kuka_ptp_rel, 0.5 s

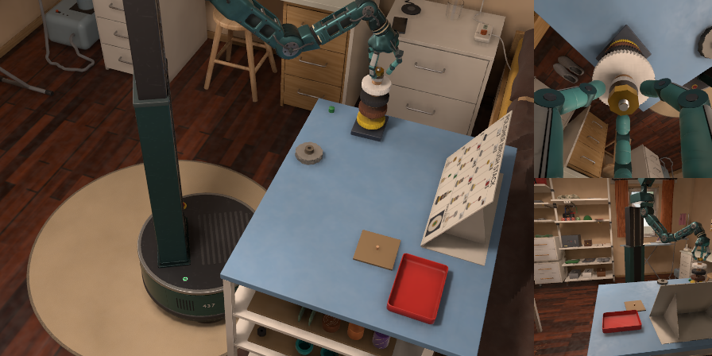R joints -3 39 80 -10 -80 -166, 637 11 255, 0 0 -100, -98 22 0, 47, tips 0 -32 152, 28 16 152, -28 16 152. Torso joints 763. Base. Camera 2 -1736 1545, 10 70 -70, 99 -14 1

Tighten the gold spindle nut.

PTP_REL {A1 -1.07, A2 0.61, A3 -1.30, A4 -5.49, A5 -1.04, A6 7.66}
GRIP(17.7)
SET_thumb({thumb_x 0.0, thumb_y 10.3, thumb_z -0.1})
SET_index({index_x -10.0, index_y -6.1, index_z -0.4})
SET_middle({middle_x 9.2, middle_y -5.7, middle_z -0.6})
